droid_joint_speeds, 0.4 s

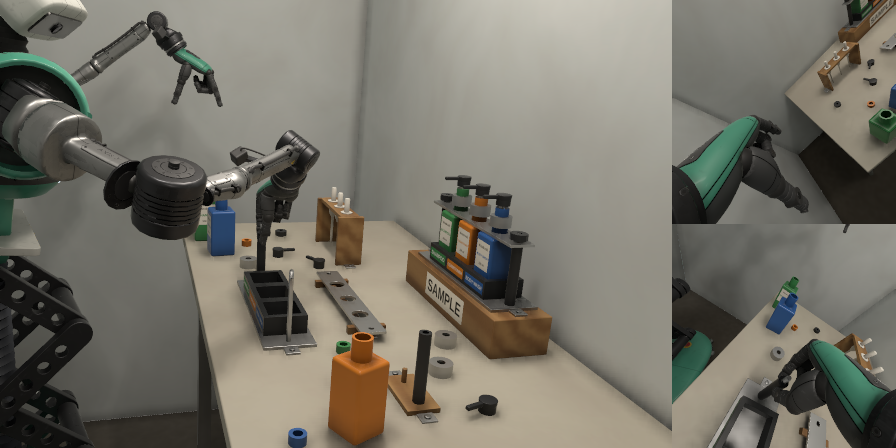R joints 65 59 -57 100 105 -72 -42, 475 -183 905, -12 4 -99, 24 97 1, 5, tips 15 32 124, 16 59 126, 7 45 62, -10 43 56, -22 42 51. L joints 72 65 -29 93 83 -91 -5, 531 369 1113, 0 1 -100, -91 42 0, 72, tips 15 12 123, 15 -105 124, 6 -44 75, -10 -40 66, -21 -39 60. Torso joints 231. Base. Camera -62 -1340 1293, 50 82 -27, 86 -51 6

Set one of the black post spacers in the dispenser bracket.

[0.00, 0.00, 0.00, 0.00, 0.00, 0.00, 0.00, 0.94, -0.002, -0.029, 0.007, -0.004, 0.029, 0.008, 0.000, 0.000, 0.000, 0.000, 0.000, 0.000, 0.000, 0.000, 0.000, 0.00, 0.00, 0.00, 0.00, 0.00, 0.00, 0.00, 0.25, 0.000, 0.000, 0.000, 0.000, 0.000, 0.000, 0.000, 0.000, 0.000, 0.000, 0.000, 0.000, 0.000, 0.000, 0.000, 0.000, 0.000, 0.000, 0.000]
